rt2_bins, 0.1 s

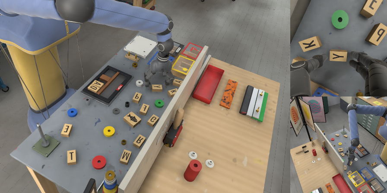R 788 112 42, 0 0 -100, -78 -63 0, 68, tips 0 -46 176, 15 44 178, -15 45 178. Base. Camera 1172 -743 938, -32 60 -73, 82 56 11

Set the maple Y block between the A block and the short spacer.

0 128 128 125 128 128 128 156 128 129 128 128 127 128 128 126 128 128 128 128
